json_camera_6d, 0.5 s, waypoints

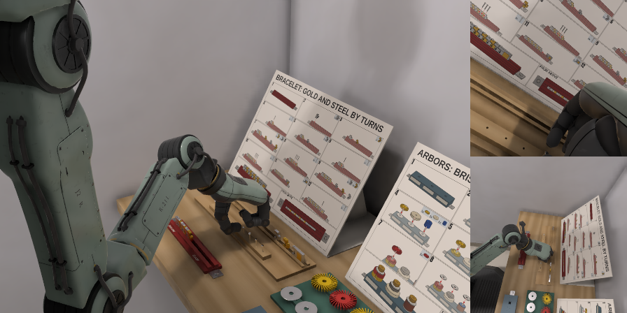R 21 159 1299, 8 88 48, 91 -26 32, 3, tips 23 40 129, 24 73 131, 8 53 90, -13 49 79. Camera 756, -2 -89 -45
{"arm": {"position": [0.021, 0.159, 1.299], "rotation": [-0.400, -0.408, 0.821, 0.913, -0.256, 0.318], "gripper": 0.003, "thumb": [0.023, 0.040, 0.129], "index": [0.024, 0.073, 0.131], "middle": [0.008, 0.053, 0.090], "ring": [-0.013, 0.049, 0.079]}}

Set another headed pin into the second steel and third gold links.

{"arm": {"position": [0.022, 0.160, 1.300], "rotation": [-0.400, -0.410, 0.820, 0.913, -0.257, 0.317], "gripper": 0.000, "thumb": [0.022, 0.044, 0.129], "index": [0.025, 0.066, 0.131], "middle": [0.008, 0.053, 0.090], "ring": [-0.013, 0.049, 0.079]}}
